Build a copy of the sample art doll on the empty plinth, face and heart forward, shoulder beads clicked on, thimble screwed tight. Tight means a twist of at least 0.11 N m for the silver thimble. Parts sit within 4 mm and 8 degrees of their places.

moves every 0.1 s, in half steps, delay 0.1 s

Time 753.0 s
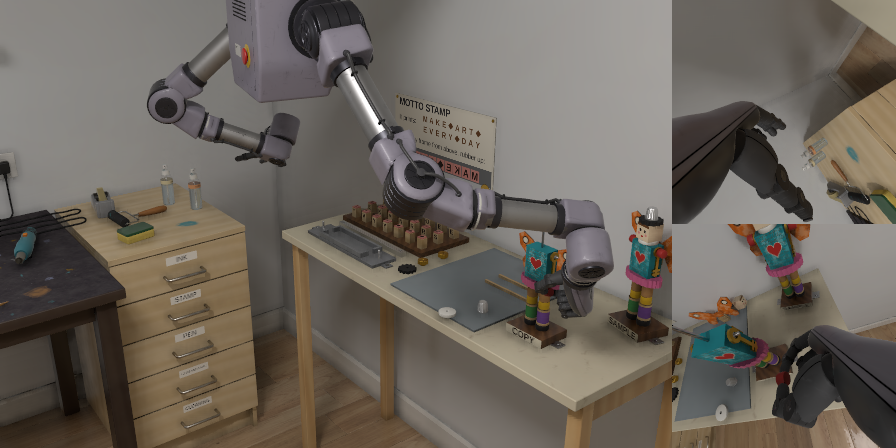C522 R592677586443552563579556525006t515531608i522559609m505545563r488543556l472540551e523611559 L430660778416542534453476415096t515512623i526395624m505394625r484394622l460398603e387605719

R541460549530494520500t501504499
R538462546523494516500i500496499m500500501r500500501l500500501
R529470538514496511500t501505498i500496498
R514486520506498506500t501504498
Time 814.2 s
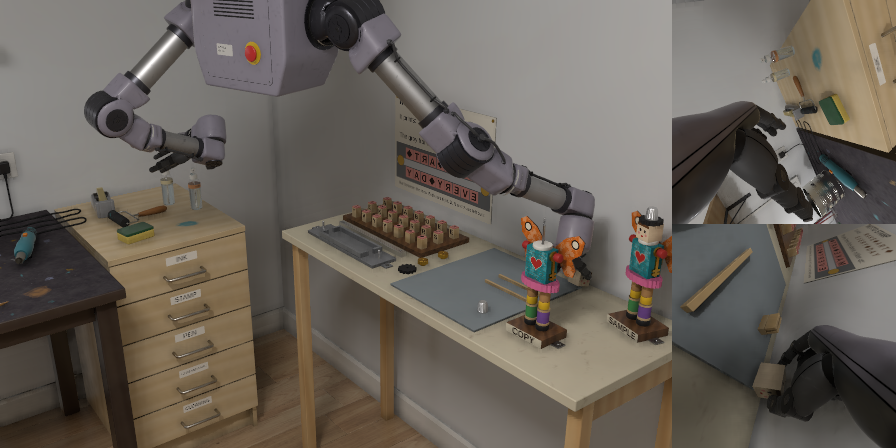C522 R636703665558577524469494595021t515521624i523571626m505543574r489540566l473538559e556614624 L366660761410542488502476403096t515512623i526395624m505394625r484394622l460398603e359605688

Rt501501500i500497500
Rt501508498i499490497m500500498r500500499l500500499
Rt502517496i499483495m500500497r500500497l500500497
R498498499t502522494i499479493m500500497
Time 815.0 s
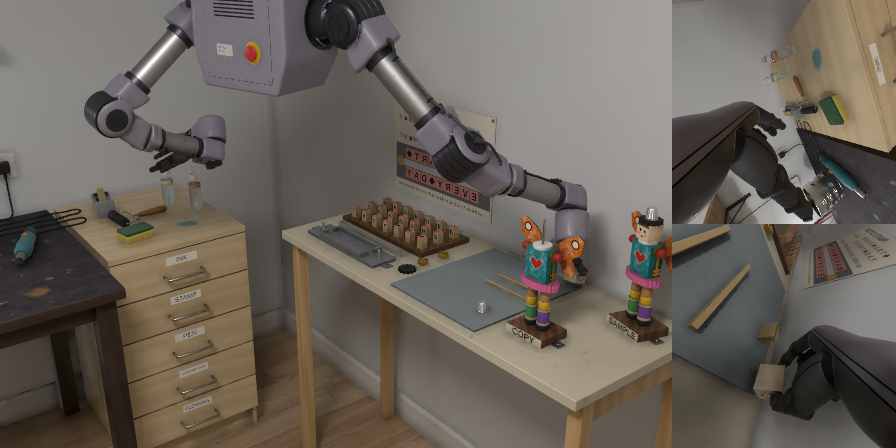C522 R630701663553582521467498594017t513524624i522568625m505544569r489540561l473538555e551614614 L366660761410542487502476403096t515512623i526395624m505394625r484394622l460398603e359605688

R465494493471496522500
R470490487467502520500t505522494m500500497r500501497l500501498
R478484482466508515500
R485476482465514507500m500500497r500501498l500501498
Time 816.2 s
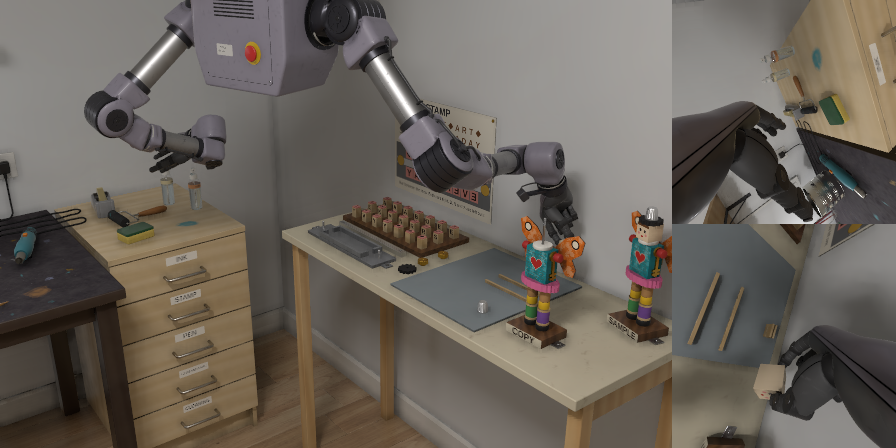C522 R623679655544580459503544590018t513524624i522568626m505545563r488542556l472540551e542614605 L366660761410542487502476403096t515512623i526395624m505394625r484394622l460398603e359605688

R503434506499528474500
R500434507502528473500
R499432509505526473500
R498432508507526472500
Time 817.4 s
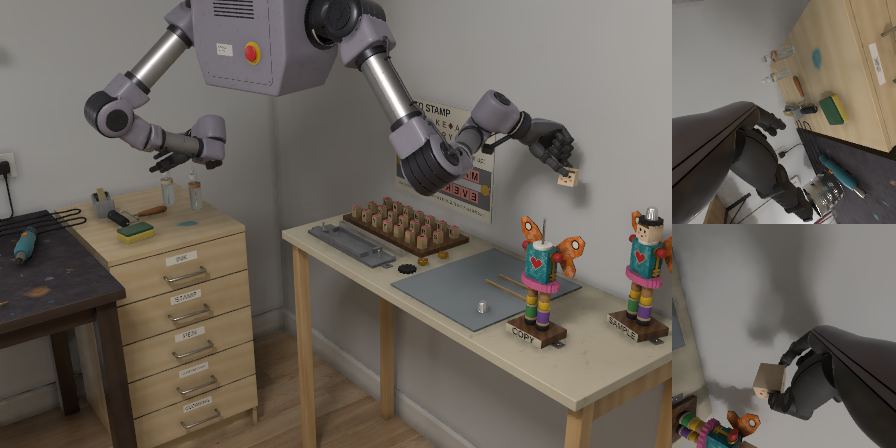C522 R621635660560561448564502576018t515524624i522568626m505545563r488543556l472540551e535614599 L366660761410542487502476403096t515512623i526395624m505394625r484394622l460398603e359605688

R488476505515510483500
R495508501509506489500
R496518502
hold
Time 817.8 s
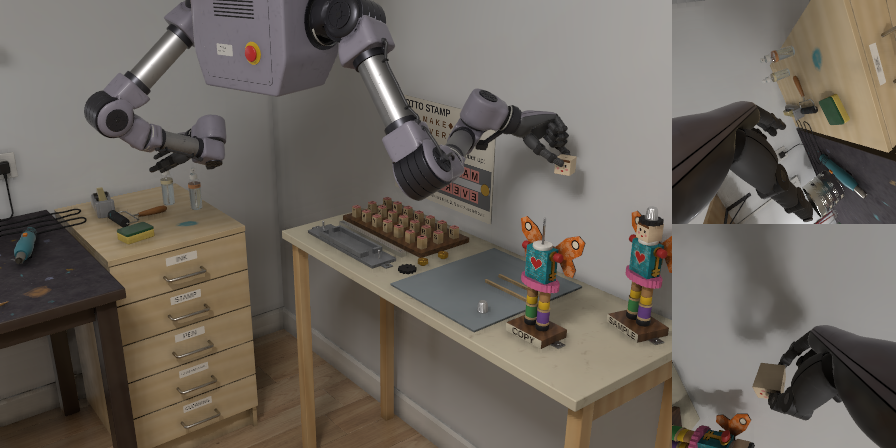C522 R618632662563559450569487572018t515524624i522568626m505545563r488543556l472540551e530617600 L366660761410542488502476403096t515512623i526395624m505394625r484394622l460398603e359605688

hold
hold
B499500499
B495500490
B487502473
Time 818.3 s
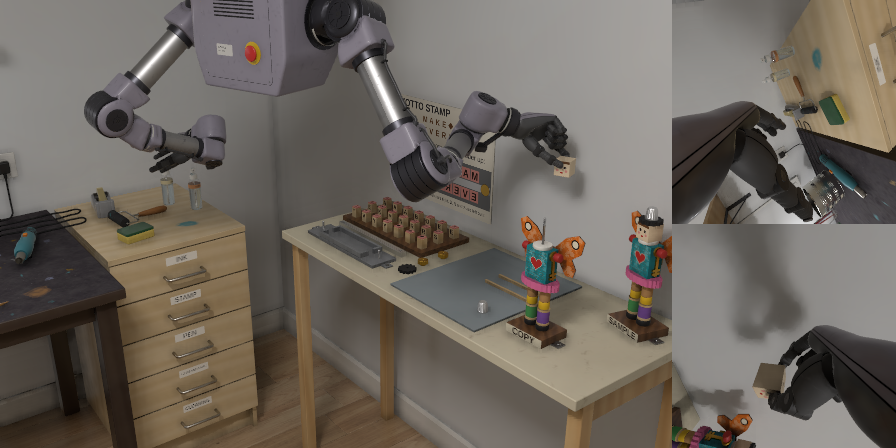C522 R619632662564559450568487572018t515524624i522568626m505545563r488543556l472540551e530617600 L366660761410542488502476403096t515512623i526395624m505394625r484394622l460398603e359605688

Rt503522494 B479504455
B473505441
B471505437
B472505441
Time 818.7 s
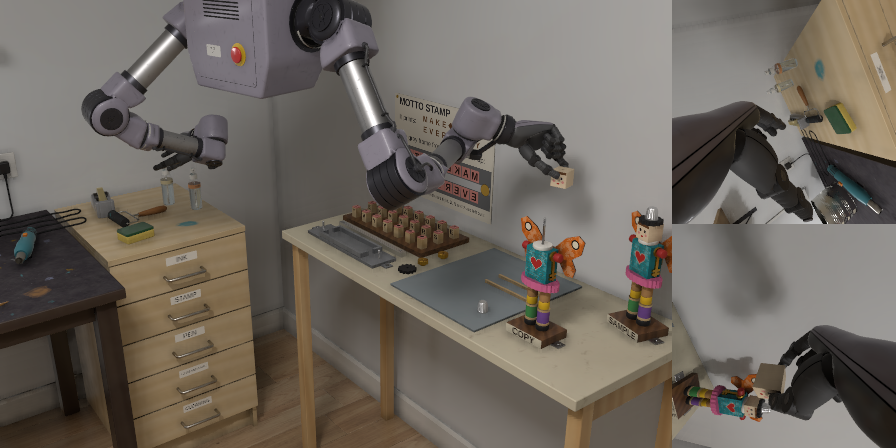C522 R610632638557559443576487564018t515524624i522568626m505545563r488543556l472540551e515617587 L370660765409542498491476403096t515512623i526395624m505394625r484394622l460398603e355605694

R500500500 B476504451
B485503467
B494501487
hold
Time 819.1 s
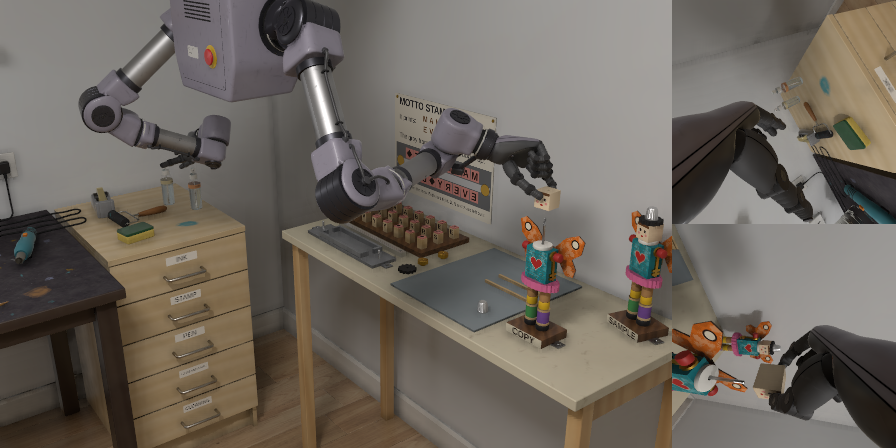C522 R594632609548559435585487552018t514524624i522568626m505545563r488543556l472540551e493617572 L376660770410542511477476406096t515512623i526395624m505394625r484394622l460398603e350605702

hold
hold
hold
hold
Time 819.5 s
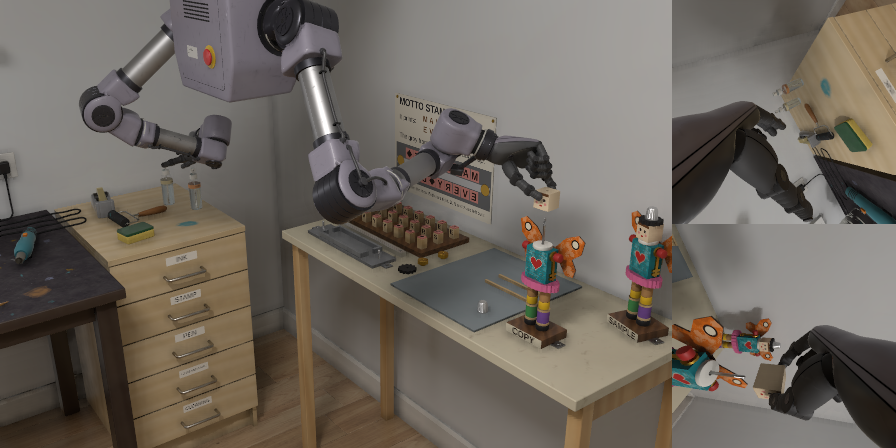C522 R594632610549559435585487552018t514524624i522568626m505545563r488543556l472540551e493617572 L376660770410542511477476406096t515512623i526395624m505394625r484394622l460398603e350605702

R500516500501504498500
R501532503502508497500
R500536504
R499528502
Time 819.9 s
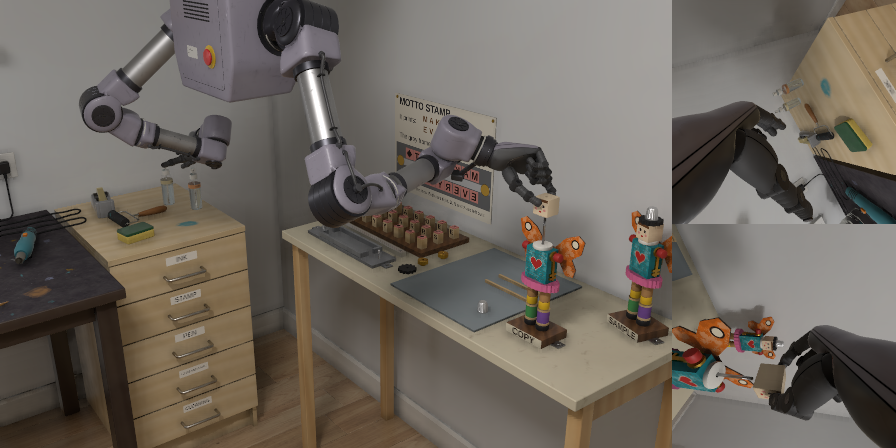C522 R594636610547559434586486549018t514524624i522568626m505545563r488543556l472540551e491621576 L376660770410542511477476406096t515512623i526395624m505394625r484394622l460398603e350605702

R501532498
R500544500
R500552500
R498554499
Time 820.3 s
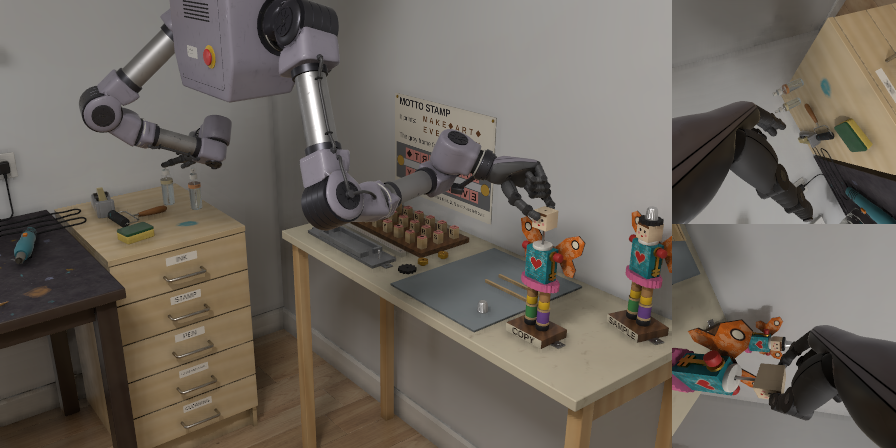C522 R594644610547559434586486549018t514524624i522568626m505545563r488543556l472540551e488624580 L376660770410542511477476406096t515512623i526395624m505394625r484394622l460398603e350605702

R500544500
R500530500
R500512500
hold
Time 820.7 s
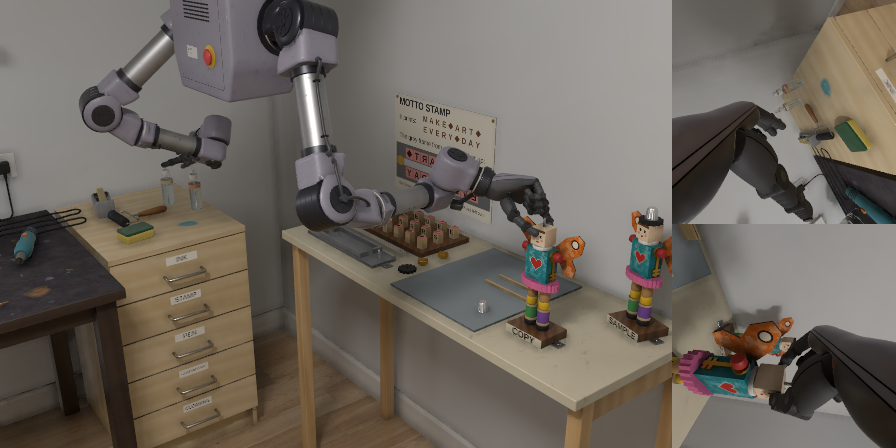C522 R594652610547559434586485549018t514524624i522568626m505545563r488543556l472540551e485626584 L376660770410542511477476406096t515512623i526395624m505394625r484394622l460398603e350605702

hold
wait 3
R501502503
hold
hold
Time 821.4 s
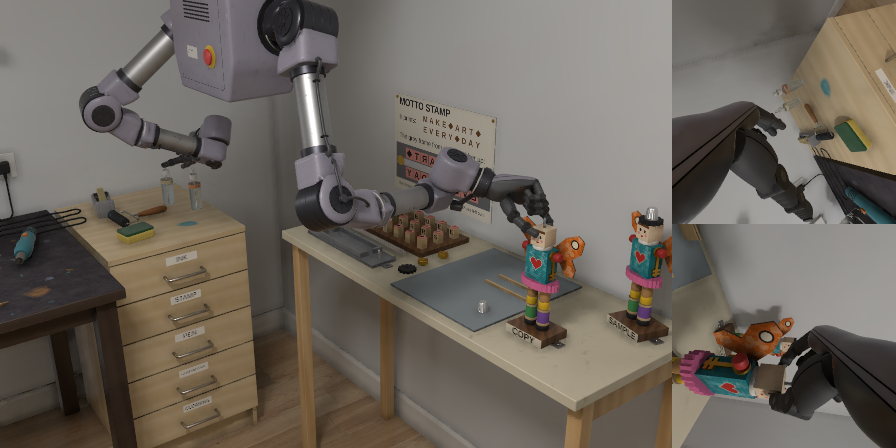C522 R594652610547559434586485549018t514524624i522568625m505545563r488543556l472540551e485626584 L376660770410542511477476406096t515512623i526395624m505394625r484394622l460398603e350605702

hold
Rt505520495i499482494
Rt505516497i499486497
Rt503500502i500505503m500500503r500499501
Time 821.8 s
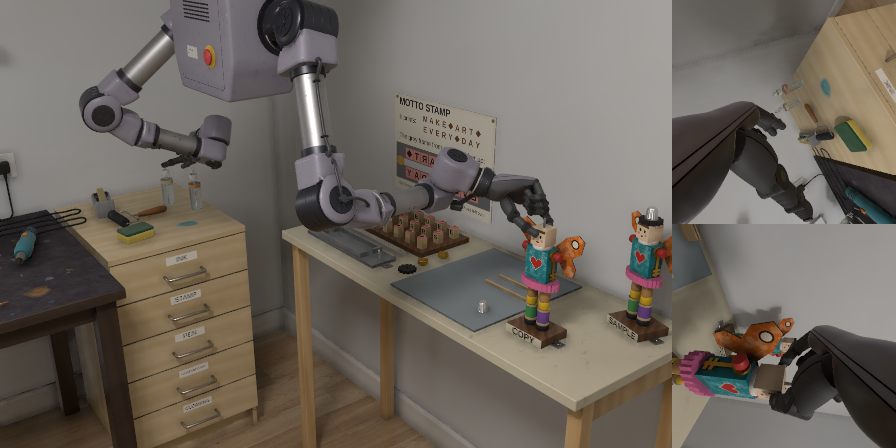C522 R594652610547559434586485549018t514524624i522568626m505545563r488543556l472540551e485626584 L376660770410542511477476406096t515512623i526395624m505394625r484394622l460398603e350605702

Rt501479502i502525502m500499507r500498504l500499503
Rt500469500i503532499m500499509r500499505l500499504
Rt500472498m500499508r500499505l500500506
R500498500t500482496i502514496m500500505r500499506l500499505
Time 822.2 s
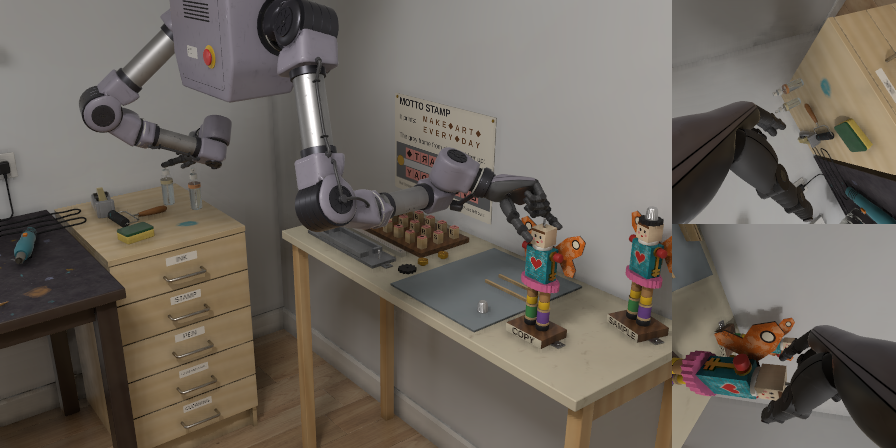C522 R594652610547559434586486549055t515500626i525596627m505543571r488542560l473539554e484626584 L376660770410542511477476406096t515512623i526395624m505394625r484394622l460398603e350605702

Rl500499504
Rr500499503l500499503
hold
Rt500499500
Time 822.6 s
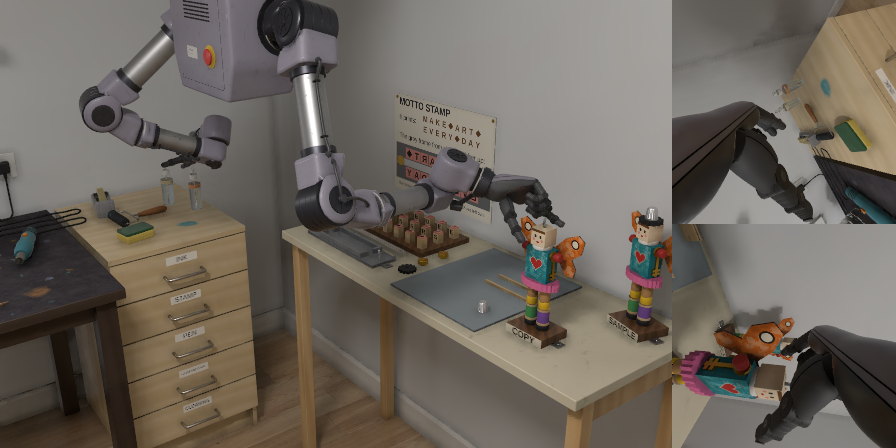C522 R594652610547559434586485549069t515488623i525601626m505543574r489540566l473538560e484626584 L376660770410542511477476406096t515512623i526395624m505394625r484394622l460398603e350605702

hold
hold
R490492522503498502500t500508502i500501500
R477486547507496504500t500511502i500497500
R472500574511492509500t500513501i500493500
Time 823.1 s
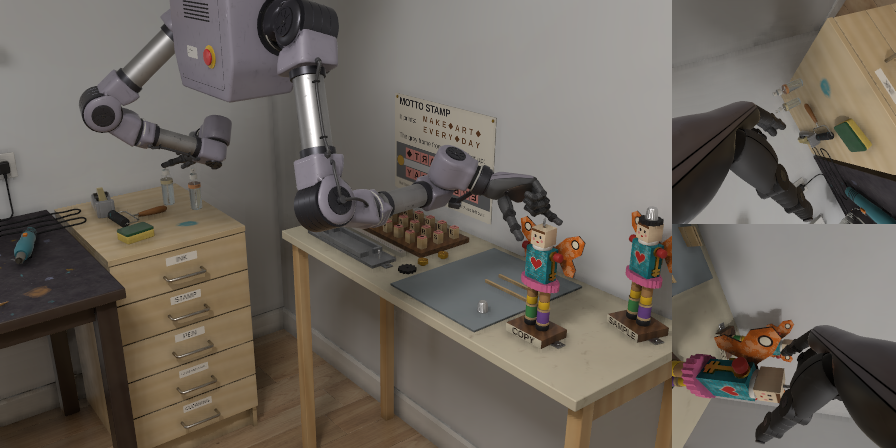C522 R593651613547560436586485549066t515492624i525601626m505543574r489540566l473538560e484627585 L376660770410542511477476406096t515512623i526395624m505394625r484394622l460398603e350605702

R473518589515486514500t500511497i499491499
R474526599520482517500t500510493i499491497
R473530600521480519500t500509489i499490492
R475530601522478522500t500505493i499490489
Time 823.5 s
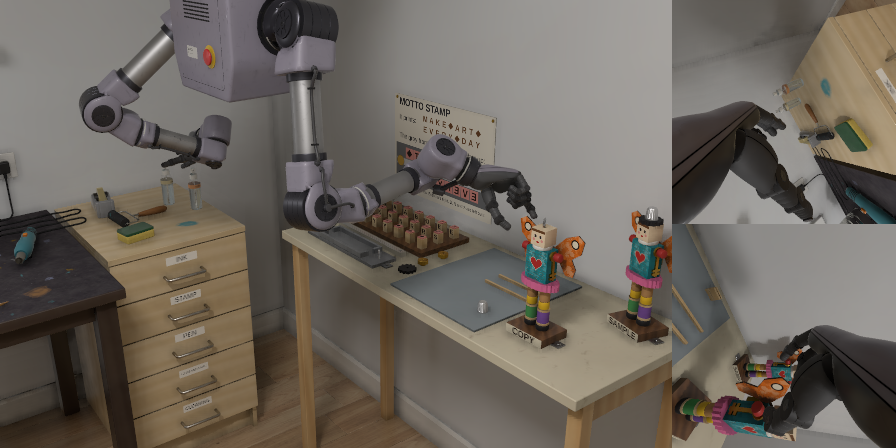C522 R587655632547571448582488556044t515507620i524588624m505543574r489540566l473538560e478634601 L376660770410542511477476406096t515512623i526395624m505394625r484394622l460398603e350605702

R475530597524476523500t500504493i500496493
R475528590521478524500t500503495i500497493
R473532586520478526500t500506498i500495500m500500499l500500499
R467536580520478526500t500501499i500499499m500500499
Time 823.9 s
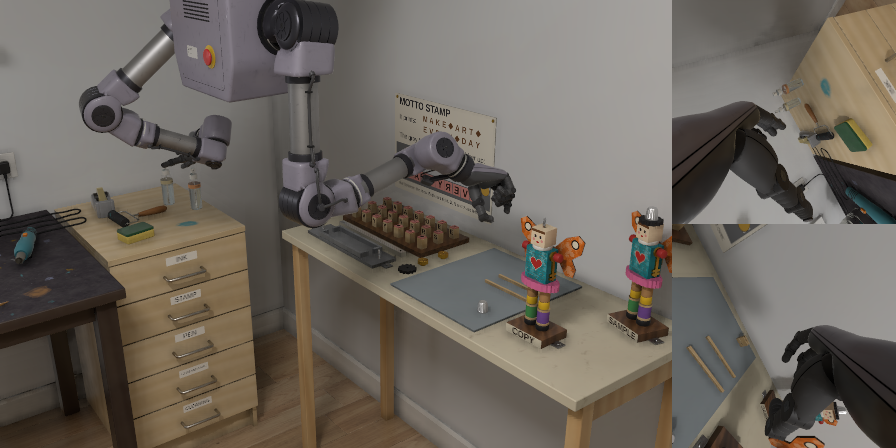C522 R582662653540585467574491567033t516513611i524580613m505543574r489540566l473538560e475637617 L376660770410542511477476406096t515512623i526395624m505394625r484394622l460398603e350605702

R460542572520478526500i500500498m500501500l500499500
R452548562519478527500m500500501
R444552555518478529500
R440554546516478528500
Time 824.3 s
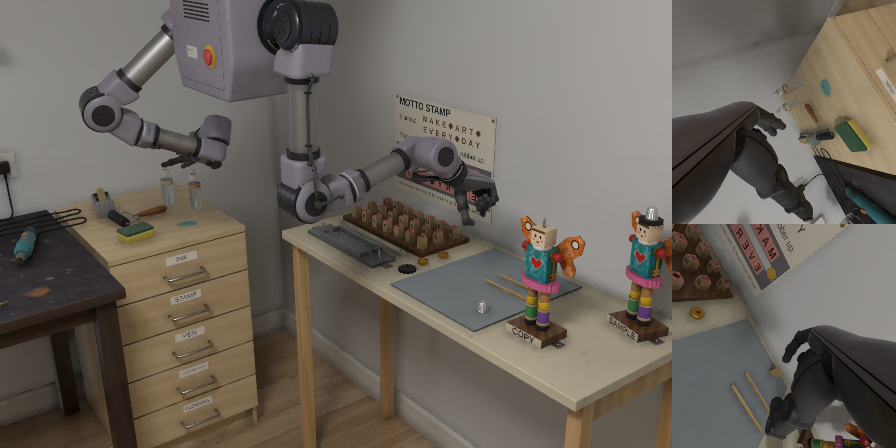C522 R571673670526596486562495578032t515514611i524579611m505544575r489540566l473537560e472637625 L376660770410542511477476406096t515512623i526395624m505394625r484394622l460398603e350605702

R435560543515476530500
R432564541514478531500
R429566542514478531500
R428568543512478530500
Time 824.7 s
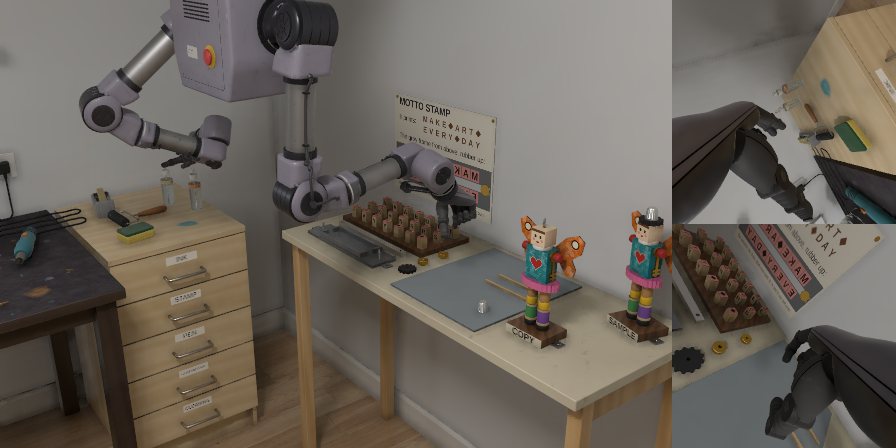C522 R558684679509600497551498586032t515514611i524579611m505544575r489540566l473537560e471637626 L376660770410542511477476406096t515512623i526395624m505394625r484394622l460398603e350605702

R428568543509480528500
R427568545507482527500
R431562543506484525500
R444550536504488516500
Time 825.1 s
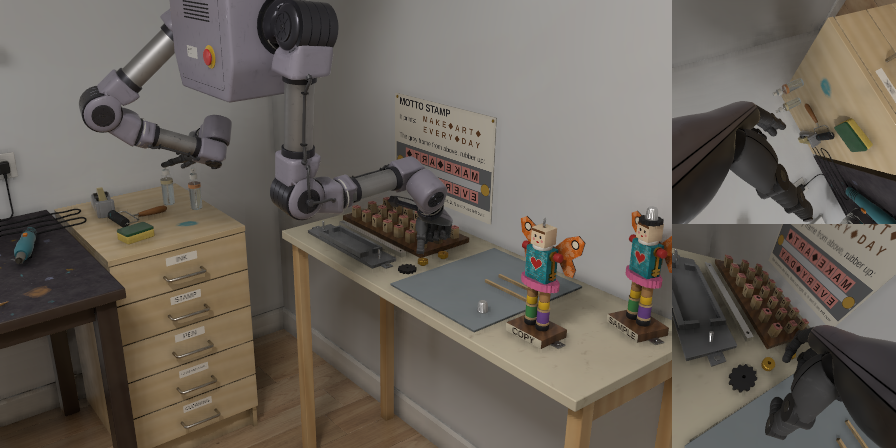C522 R541699690487599504537501593032t515514611i524579611m505544575r489540566l473537560e469637631 L376660770410542511477476406096t515512623i526395624m505394625r484394622l460398603e350605702

R459536527504494509500
R477520515502498504500
hold
hold
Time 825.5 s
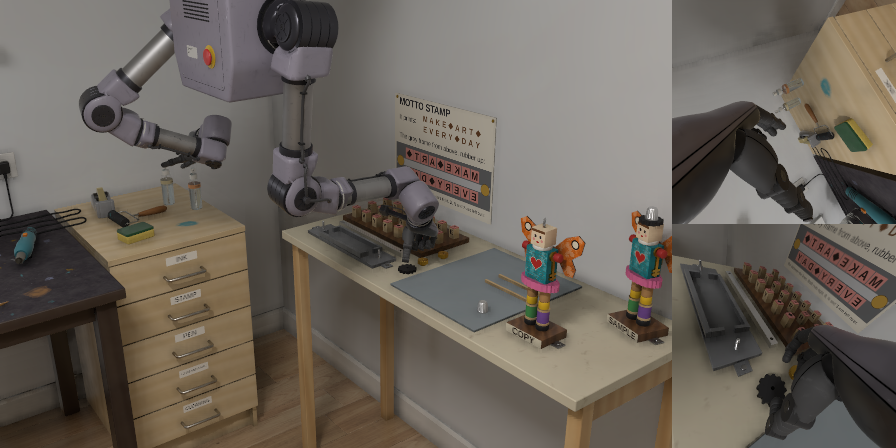C522 R535704694483598505534501594032t515514611i524579611m505544575r489540566l473537560e467636634 L376660770410542511477476406096t515512623i526395624m505394625r484394622l460398603e350605702

hold
R499516497
R498532499498498499500
R498540499
R500536500
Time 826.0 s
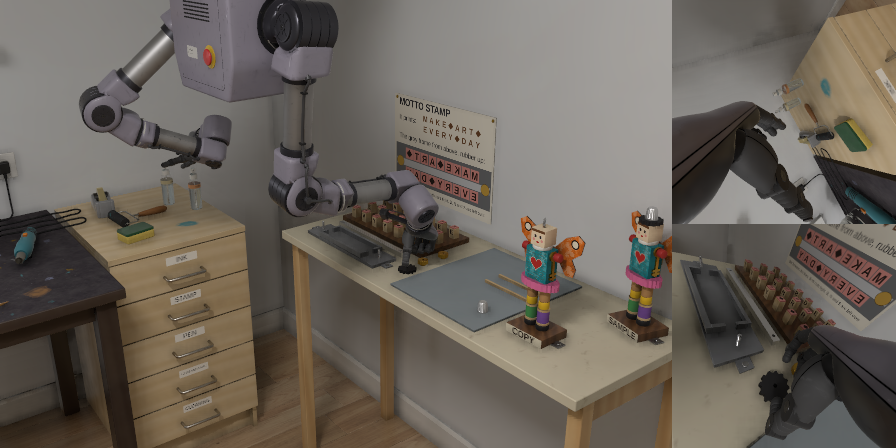C522 R535707693483598505534501594032t515514611i524579611m505544575r489540566l473537560e468636634 L376660770410542511477476406096t515512623i526395624m505394625r484394622l460398603e350605702

R501530498
R500520500
R500510500
hold
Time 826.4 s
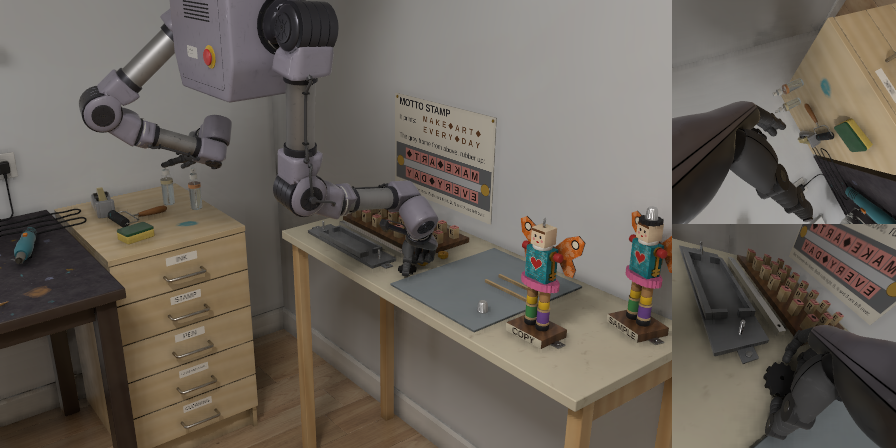C522 R535714693483599504533502594032t516514610i524579611m505544575r489540566l473537560e471637634 L376660770410542511477476406096t515512623i526395624m505394625r484394622l460398603e350605702

hold
R497504501t500503498i500496498
R496504502t499505498i499495498
hold
Rt500504500i500495500
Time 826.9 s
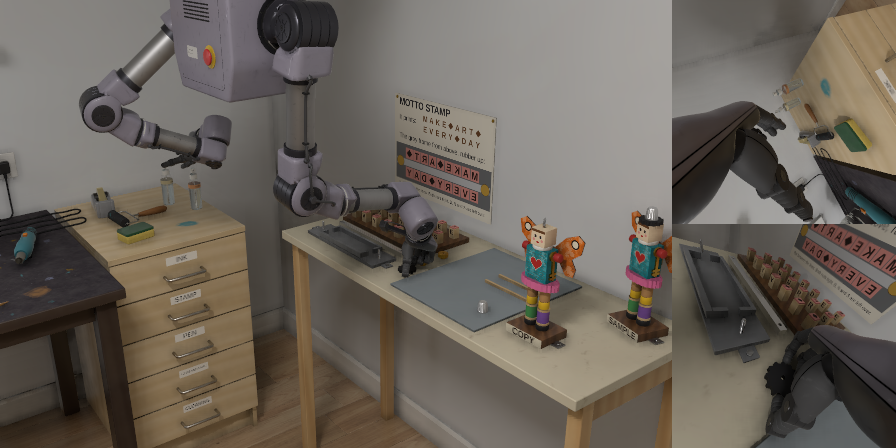C522 R535714694483599504533502594027t515517608i523575609m505544575r489540566l473537560e470637635 L376660770410542511477476406096t515512623i526395624m505394625r484394622l460398603e350605702

Ri500498500m500500499
Rt501507499i500495499m500500497r500500498l500501498
Rt501510498i499493497r500500497l500500497
Rm500500497r500500497
Rt501509498i499491497m500500497r500500497l500500498
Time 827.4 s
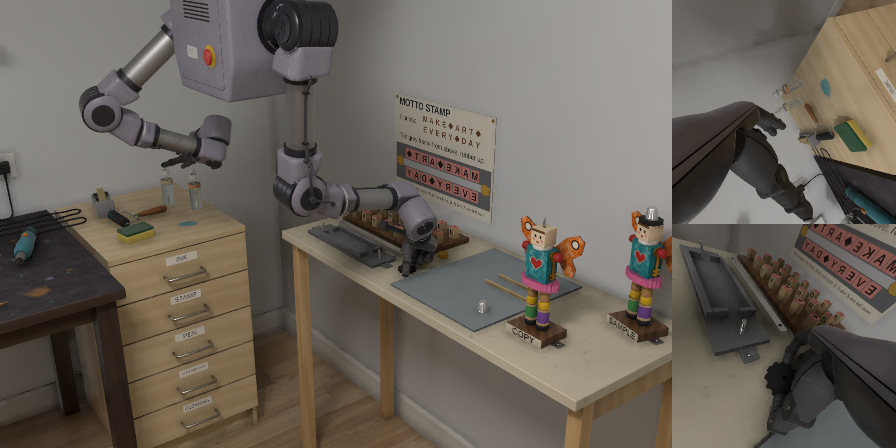C522 R535714694483599504533502594025t515519608i523574609m505544572r489540564l473538558e470637635 L376660770410542511477476406096t515512623i526395624m505394625r484394622l460398603e350605702

R500498500m500500497r500500497l500500498
R500494500m500500497r500500497l500500498
R500488500
R506476497m500500497r500501497l500501498
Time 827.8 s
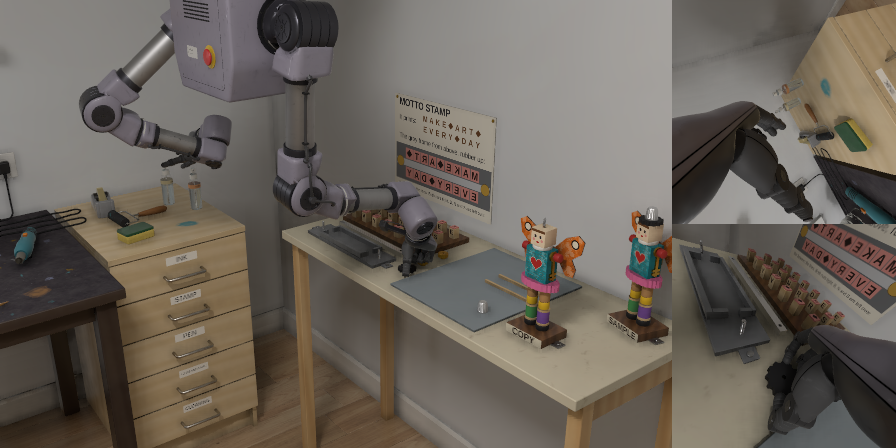C522 R535714694483599504533501594025t515519608i523574609m505544569r489540560l473537555e470637635 L376660770410542511477476406096t515512623i526395624m505394625r484394622l460398603e350605702

R517462494500502500500
R544448484m500500497r500501498l500501498
R567438477500502500500
R582432472500504500500t502509498m500501498r500501499l500501498
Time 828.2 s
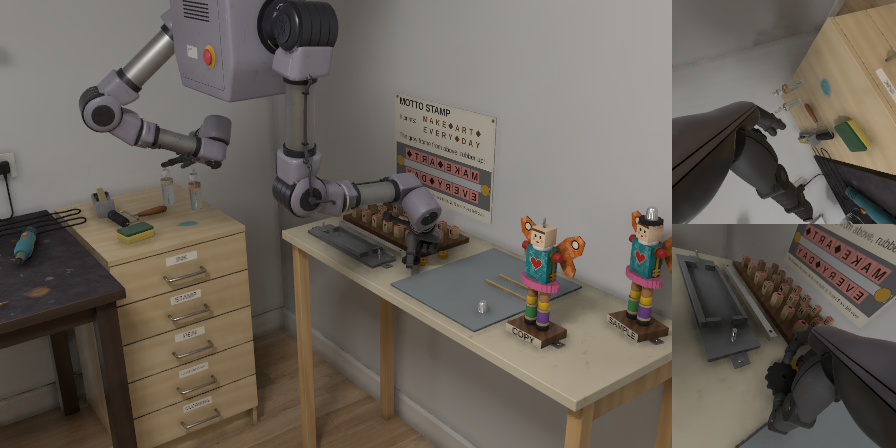C522 R538706692484599505534501594025t515519608i523574609m505544565r488541557l473538553e471637633 L376660770410542511477476406096t515512623i526395624m505394625r484394622l460398603e350605702

R582432472
R579434472501504503500
R582434472499504502500
R583432470500504500500
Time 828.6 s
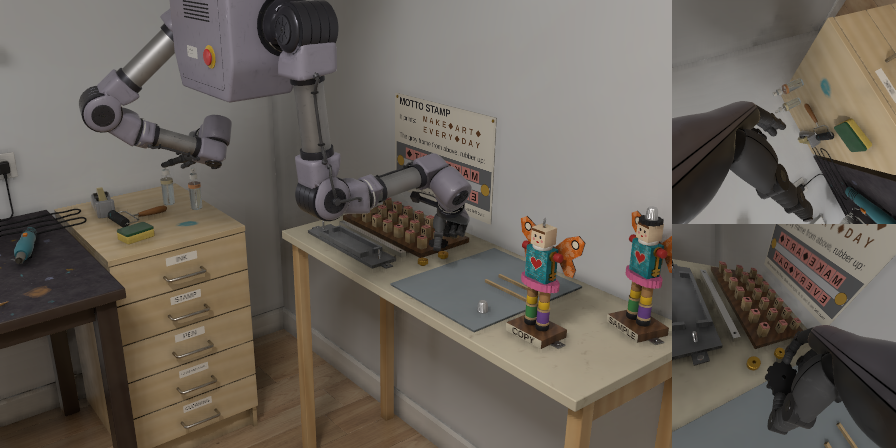C522 R557690685483598505537502593025t515519608i523574609m505545564r488542556l472539551e489637624 L376660770410542511477476406096t515512623i526395624m505394625r484394622l460398603e350605702

R581434473500504500500
R582432472500506500500
R582432472
R580432471500504500500
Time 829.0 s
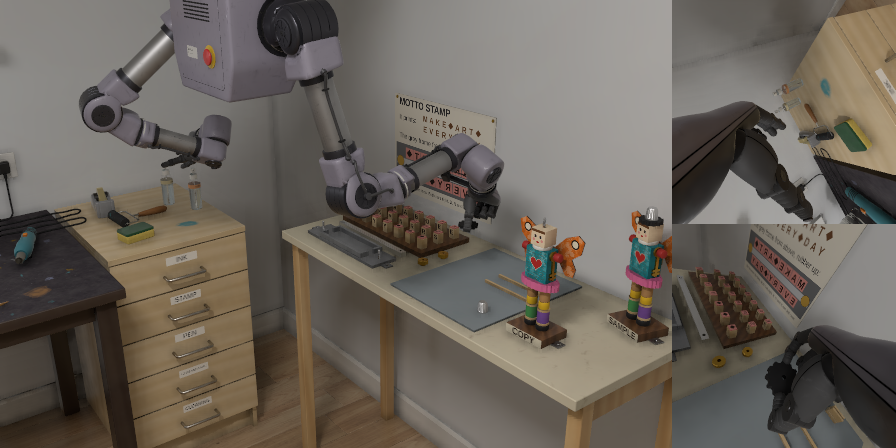C522 R572678680483598505540502592025t515519608i523574609m505545564r488542556l472539551e500634620 L376660770410542511477476406096t515512623i526395624m505394625r484394622l460398603e350605702

R582432472500504500500
R582434472500506500500
R582434472
R580434471500504500500
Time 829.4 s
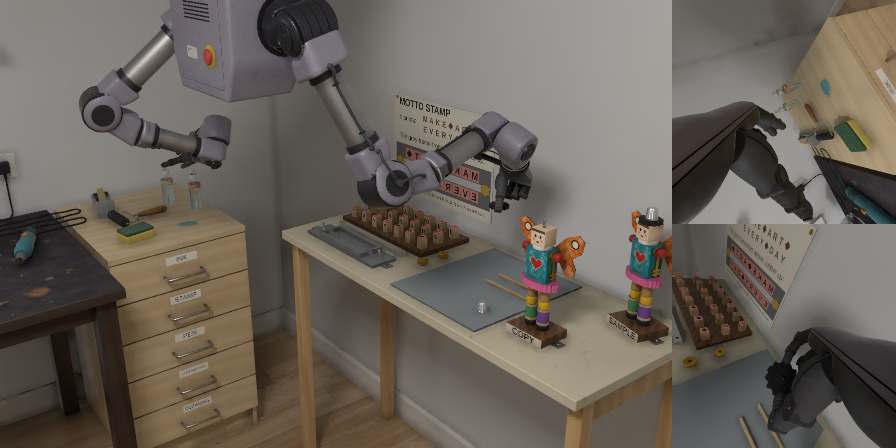C522 R592662673484598506543502590025t515519608i523574609m505545564r488542556l472539551e520625614 L376660770410542511477476406096t515512623i526395624m505394625r484394622l460398603e350605702

R580432471500504500500
R579434472498504499500
R575436475498504499500
R562448478
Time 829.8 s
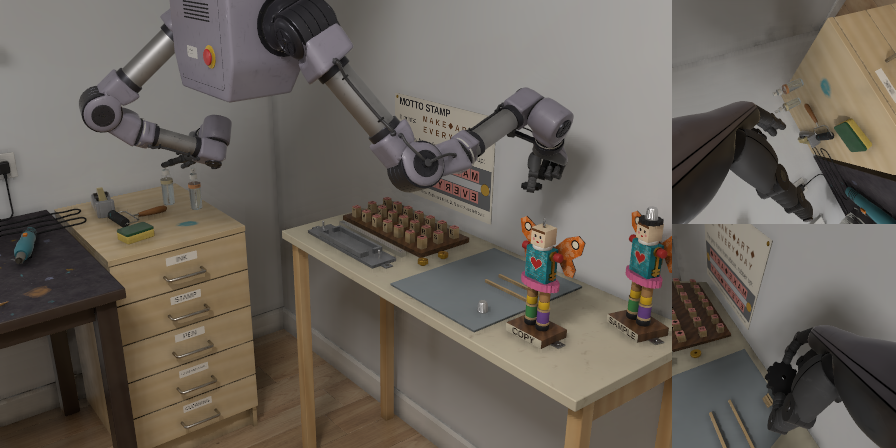C522 R608648667484599506545502589025t515519608i523574609m505545564r488542556l472539551e535615615 L376660770410542511477476406096t515512623i526395624m505394625r484394622l460398603e350605702

R544464484
R523482493
hold
hold
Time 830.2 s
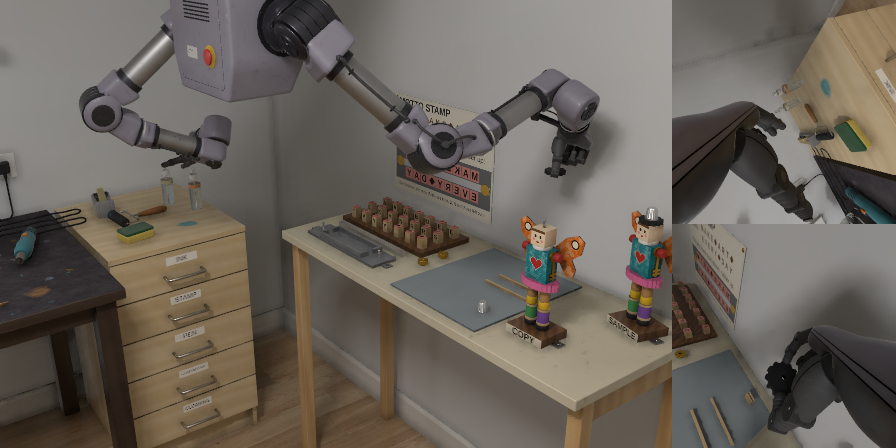C522 R616642664484599506546502589025t515519608i523574609m505545564r488542556l472539551e540610616 L376660770410542511477476406096t515512623i526395624m505394625r484394622l460398603e350605702

hold
R500500500 B500500499
B496500490
B488499473
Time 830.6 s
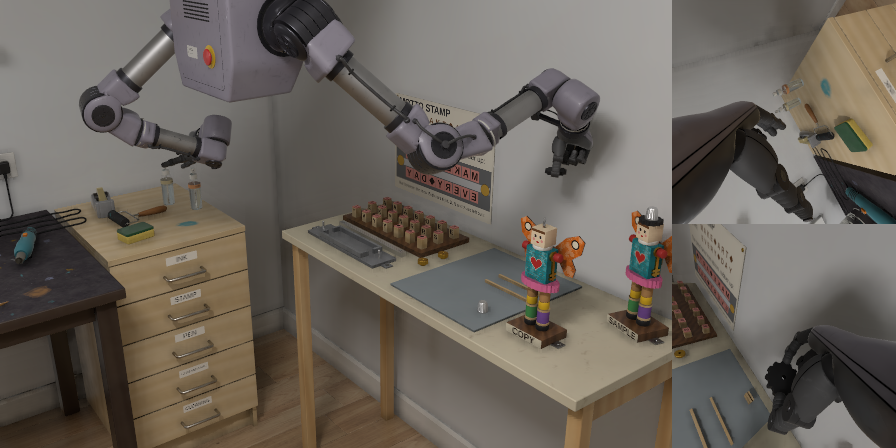C522 R616642664484599506546502589025t515519608i523574609m505545564r488542556l472539551e539610616 L377660771410542511477476406096t515512623i526395624m505394625r484394622l460398603e350605702

B479498455
B473498443
B471498437
B473498440
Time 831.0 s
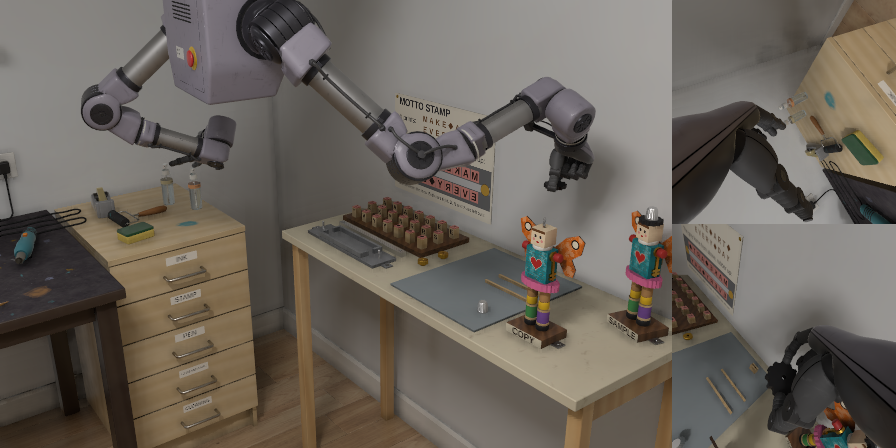C522 R607642634485599508558503582025t515519608i523574609m505545564r488542556l472539551e527610601 L384660772412542523464476410096t515512623i526395624m505394625r484394622l460398603e349605707

B478499450
B485499466
hold
hold
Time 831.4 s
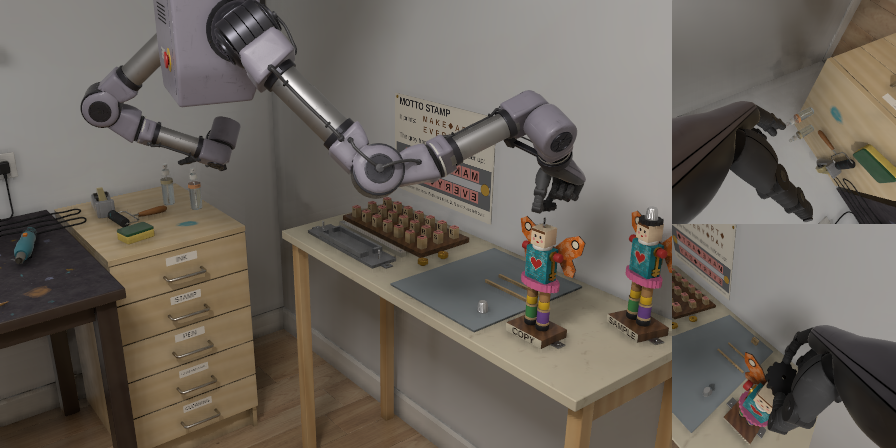C522 R594642608486599510568502573025t515519608i523574609m505545564r488542556l472539551e508611582 L391660774416542534453476415096t515512623i526395624m505394625r484394622l460398603e348605715

hold
hold
hold
hold
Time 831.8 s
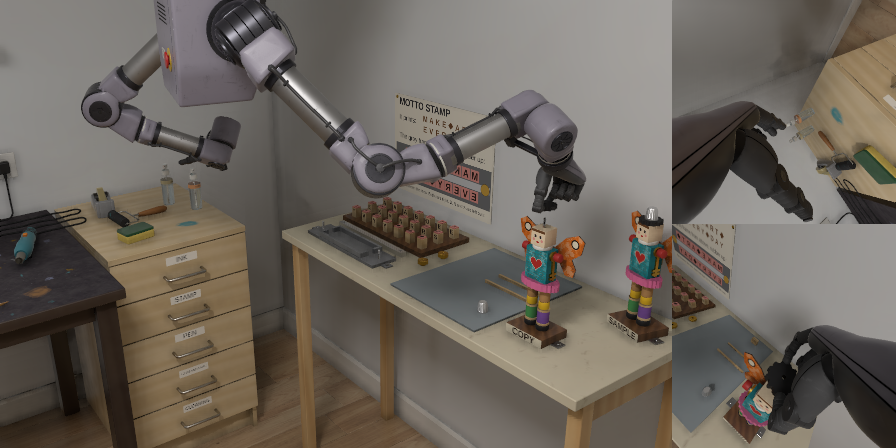C522 R595642609486599510567502574025t515519608i523574609m505545564r488542556l472539551e509611583 L391660774416542534453476415096t515512623i526395624m505394625r484394622l460398603e348605715

R500514496
R501528494
R500532496501500503500
R501526498t503509498m500500499r500501499l500501500
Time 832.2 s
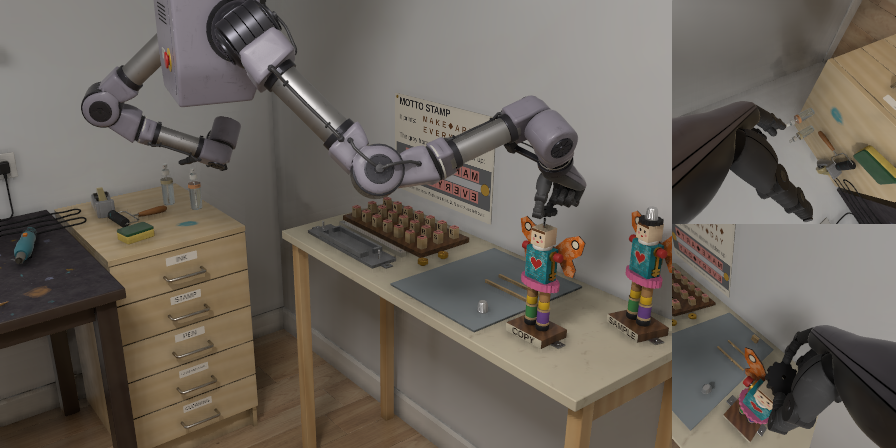C522 R595645608486598510567503574025t515519608i523574609m505545564r488542556l472539551e508611583 L391660774416542534453476415096t515512623i526395624m505394625r484394622l460398603e348605715

R501524498
R498526499
R500524500
R500518500
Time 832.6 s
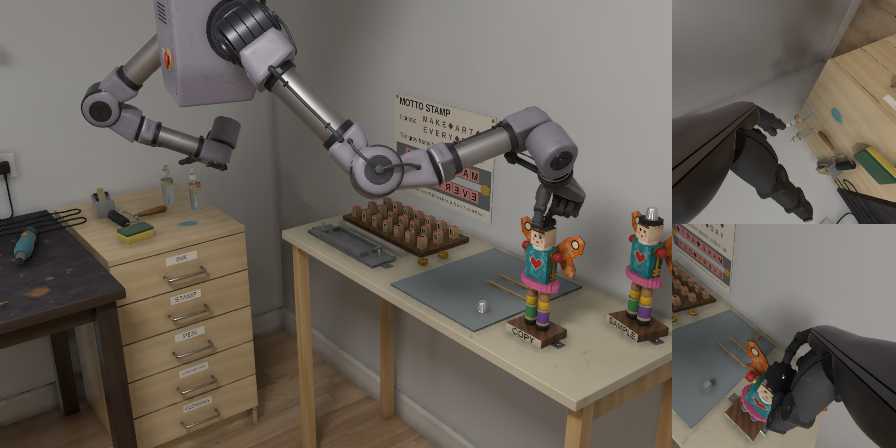C522 R595651608485598510567503574025t516519608i523574609m505545563r488543555l472540551e508612584 L391660774416542534453476415096t515512623i526395624m505394625r484394622l460398603e348605715

R500510500
hold
hold
hold
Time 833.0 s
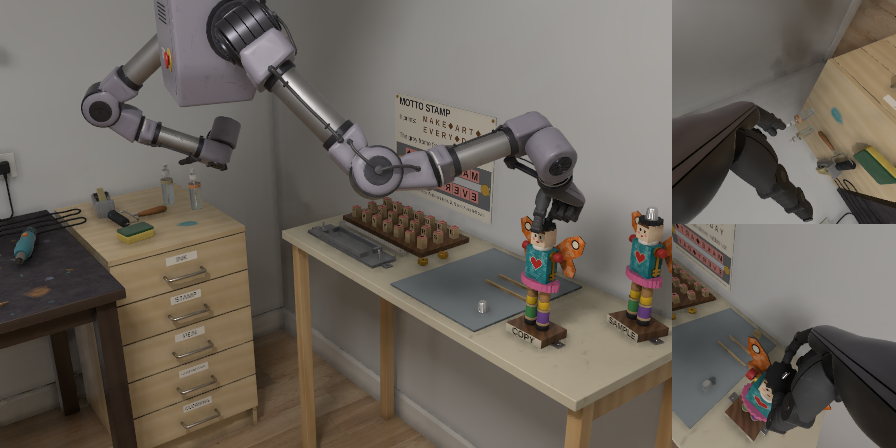C522 R595652608485598510567503574025t516519608i523574609m505545563r488543555l472540551e508612584 L391660774416542534453476415096t515512623i526395624m505394625r484394622l460398603e348605715

Rt501507499i499494499
Rt501502500i500498500
Rt500499500i500501500
hold
Rt500499500
Rt500499500i500501500
Rt500497500i500503502
R500496500t500496502i500505504
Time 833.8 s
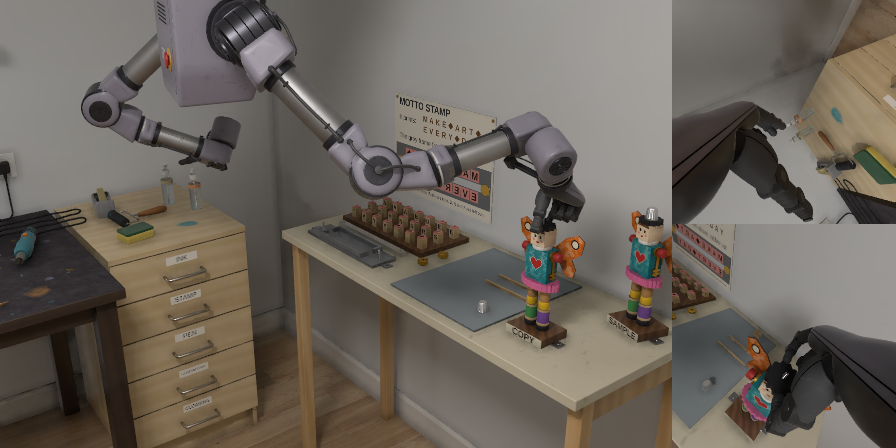C522 R595652608485598510567503574029t516517609i524576609m505545563r488543555l472540551e508612584 L391660774416542534453476415096t515512623i526395624m505394625r484394622l460398603e348605715

R504474498t500496503i500503503m500500502r500499502l500499501
R508450495t500498502m500499506r500499505l500499504
R511440493r500499505l500499504
R509446493m500500506r500499505l500499505
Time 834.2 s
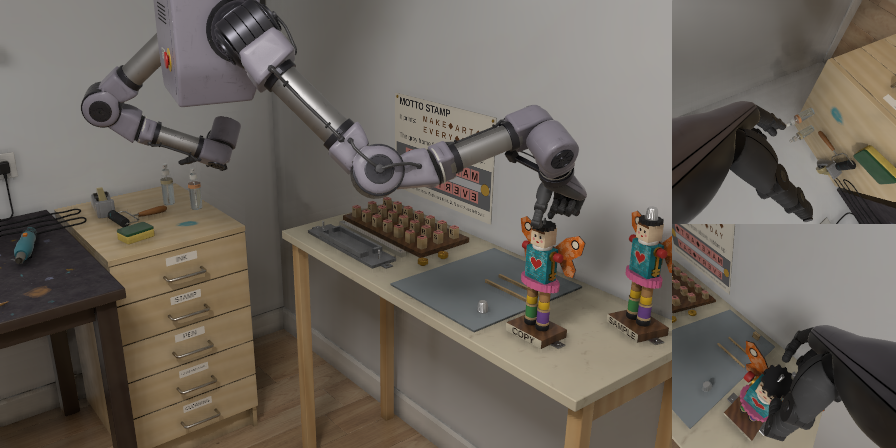C522 R596646607485598510567503574034t516513611i524580613m505544567r488542559l473539554e510610583 L391660774416542534453476415096t515512623i526395624m505394625r484394622l460398603e348605715

R504468498t499501500m500500506r500499505l500499504
Rr500499504l500499504
R500500500r500499503
Rm500500501
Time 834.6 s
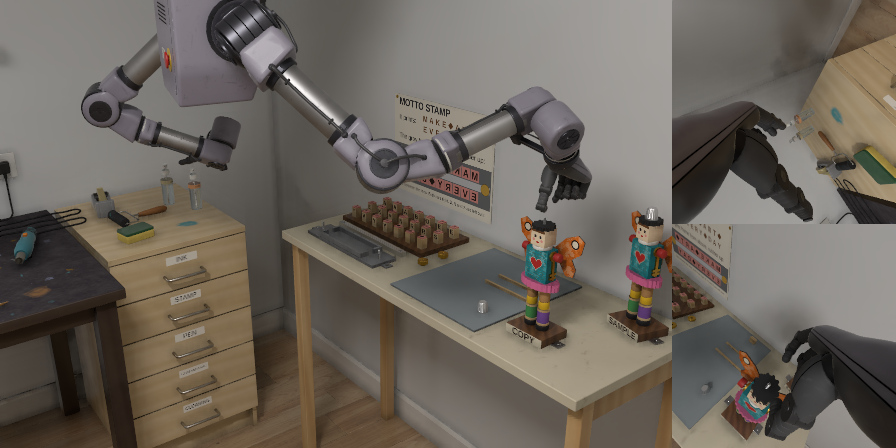C522 R597640607485598510567503574034t515513611i524580613m505544573r489541564l473538558e511608582 L391660774416542534453476415096t515512623i526395624m505394625r484394622l460398603e348605715

hold
Rt500498503i500503504m500500505
Rt500491510i501511511m500505523
Rt500482512i502520511m500528544
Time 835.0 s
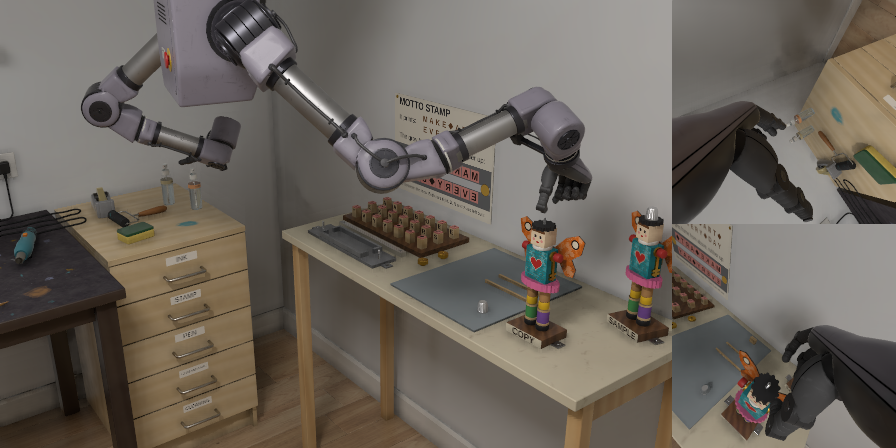C522 R597640607485598510567503574039t515510615i524585619m505543582r489540566l473538560e511608582 L391660774416542534453476415096t515512623i526395624m505394625r484394622l460398603e348605715

Rt500480508i501517507m500552543
Rt500484502m500554525
Ri500505499m500533506
Rm500516500
